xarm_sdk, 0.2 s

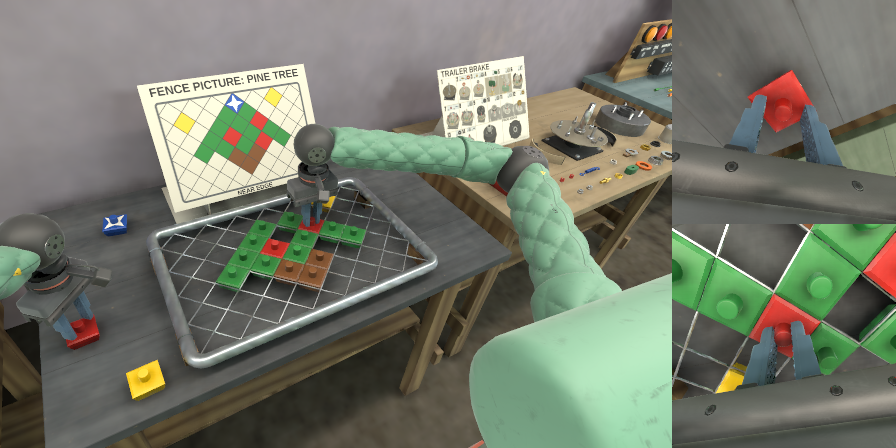R 718 -263 61, 1 0 -100, 22 98 0, 16. L 770 259 45, 0 0 -100, -59 81 0, 36. Base. Camera 142 245 710, 53 -55 -65, -67 -73 7
right.set_servo_cartesian([718.4, -262.8, 61.2, -179.9, 0.4, 167.4])
right.set_gripper_position(126)
left.set_servo_cartesian([770.1, 259.0, 45.1, -179.8, 0.0, -144.1])
left.set_gripper_position(280)
base.move(0.0, 0.0, 0.0)

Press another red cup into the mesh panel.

right.set_servo_cartesian([718.5, -262.4, 62.4, -179.8, -0.1, 167.4])
right.set_gripper_position(1)
left.set_servo_cartesian([771.4, 258.8, 38.3, -179.9, 0.0, -144.1])
base.move(-0.1, 0.0, 0.0)
